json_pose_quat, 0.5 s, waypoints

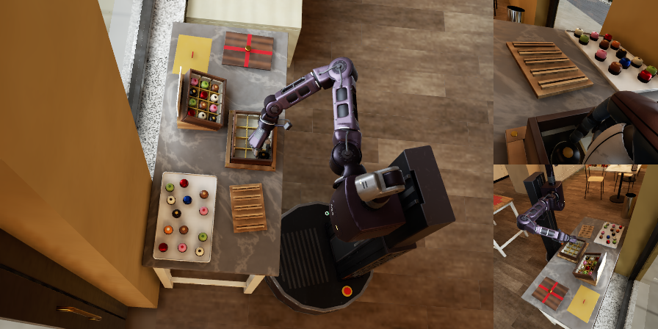R 274 -326 854, -19 33 -93, 87 50 0, 17, tips 13 19 104, 13 61 105, 6 37 58, -8 35 51, -18 34 47. Base. Camera 610 319 2683, -14 -32 -94, -98 20 8
{"arm": {"position": [0.274, -0.326, 0.854], "rotation": [0.165, -0.491, -0.850, -0.096], "gripper": 0.017, "thumb": [0.013, 0.019, 0.104], "index": [0.013, 0.061, 0.105], "middle": [0.006, 0.037, 0.058], "ring": [-0.008, 0.035, 0.051], "little": [-0.018, 0.034, 0.047]}, "base": [0.000, 0.000, 0.000]}

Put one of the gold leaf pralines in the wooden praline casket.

{"arm": {"position": [0.277, -0.325, 0.883], "rotation": [0.163, -0.489, -0.852, -0.095], "gripper": 0.028, "thumb": [0.011, 0.011, 0.104], "index": [0.013, 0.066, 0.105], "middle": [0.005, 0.037, 0.062], "ring": [-0.008, 0.033, 0.055], "little": [-0.018, 0.033, 0.050]}}
